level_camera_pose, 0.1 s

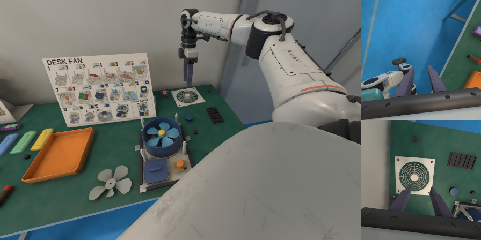R 37 322 601, 0 100 -1, 21 -1 -98, 56. L -408 309 -117, 0 100 -1, -67 0 74, 40. Base. Head -42 46. Camera 444, 0 72 69, 100 0 0
R509580400500600499521499402056 L398577221500600499433500574040 B500500500 E500500

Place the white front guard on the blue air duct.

R510590407500600500521500402056 E501500
